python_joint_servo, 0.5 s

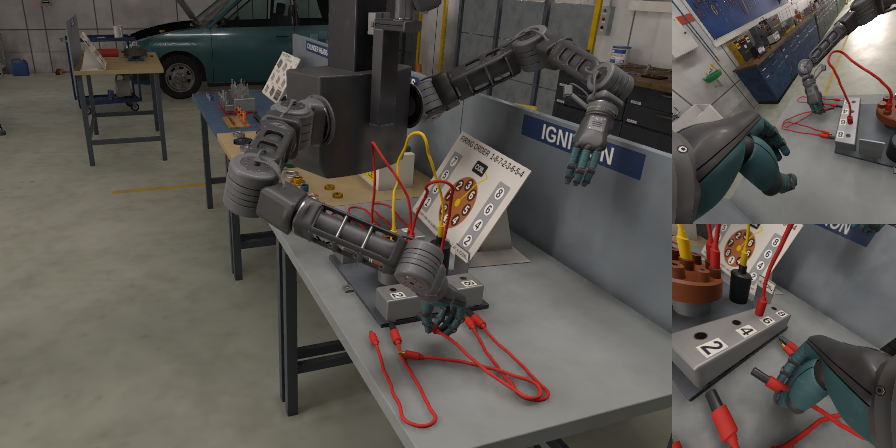R joints 79 56 -97 86 -56 62 116, 514 -242 846, -17 2 -98, 13 99 0, 10, tips 15 35 124, 21 59 125, 4 59 125, -13 56 122. L joints 130 36 -130 85 -29 55 141, 571 131 1110, -12 -5 -99, -41 91 1, 28, tips 15 -25 124, 21 -69 125, 4 -68 125, -13 -68 122. Torso joints 304. Base. Camera 1126 -1072 1500, -68 62 -39, 66 75 2
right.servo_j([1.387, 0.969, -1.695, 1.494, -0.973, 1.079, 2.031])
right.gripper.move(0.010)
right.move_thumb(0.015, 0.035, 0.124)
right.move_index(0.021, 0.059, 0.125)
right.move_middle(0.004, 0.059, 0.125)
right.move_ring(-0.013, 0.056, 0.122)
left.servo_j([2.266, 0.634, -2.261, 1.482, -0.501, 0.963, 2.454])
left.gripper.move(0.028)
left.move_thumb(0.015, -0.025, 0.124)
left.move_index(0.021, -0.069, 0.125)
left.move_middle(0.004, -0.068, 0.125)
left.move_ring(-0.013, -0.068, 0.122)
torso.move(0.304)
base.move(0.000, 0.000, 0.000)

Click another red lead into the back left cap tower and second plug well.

right.servo_j([1.362, 0.919, -1.742, 1.493, -0.998, 0.921, 2.153])
right.gripper.move(0.000)
right.move_thumb(0.016, 0.049, 0.119)
right.move_index(0.021, 0.049, 0.122)
right.move_middle(0.004, 0.054, 0.124)
right.move_ring(-0.012, 0.054, 0.121)
left.servo_j([2.268, 0.633, -2.260, 1.480, -0.500, 0.966, 2.455])
left.move_index(0.021, -0.068, 0.125)
left.move_middle(0.004, -0.069, 0.125)
torso.move(0.303)
